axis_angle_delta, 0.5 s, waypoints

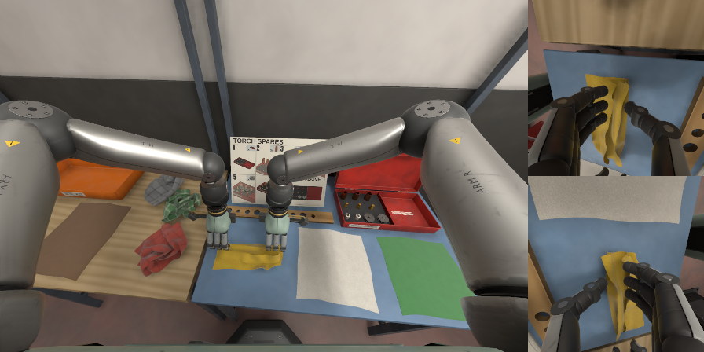R 411 -40 68, -20 1 -98, -98 7 20, 22, tips 0 -21 145, 23 19 147, 0 19 147, -23 19 146. L 418 147 68, -18 3 -98, 98 -9 -19, 23, tips 0 21 145, 23 -20 146, 0 -19 146, -23 -19 146. Base. Head 0 45. Camera 137 1 672, 70 0 -71, 0 -100 0

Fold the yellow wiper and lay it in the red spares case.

right position: 1.7 -0.5 -1.4; rotation: 0.05 0.98 0.18 12.8; gripper: 1.7; thumb: 0.0 0.3 0.0; index: 0.0 -0.3 0.0; middle: 0.0 -0.2 0.1; ring: 0.0 -0.2 0.0
left position: 1.8 -0.2 -1.2; rotation: 0.07 1.00 0.00 11.1; gripper: 1.6; thumb: 0.0 -0.3 0.0; index: 0.0 0.1 0.1; middle: 0.0 0.4 0.0; ring: 0.0 0.4 0.0
base: 0.0 0.0 0.0
